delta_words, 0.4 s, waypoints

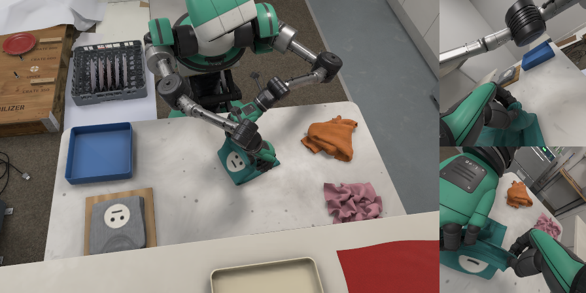R 131 962 546, -22 97 -7, 93 23 30, 0, tips 15 42 122, 19 57 125, 4 57 124, -12 52 122, -27 54 109. L 60 968 673, -27 95 -15, 83 31 47, 0, tips 17 -44 122, 23 -58 126, 4 -56 125, -13 -50 122, -28 -52 109. Base. Camera 1093, 1 85 53, 100 -2 0

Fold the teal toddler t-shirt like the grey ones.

R right 28 down 28 away 13 tipnear 1 tipleft 2t503526487i500483493m501493497r500500500l500501500 L right 24 down 25 away 12 tipnear 1 tipleft 2t502475487i497519492m501509496r500500500l500500500 B500500500
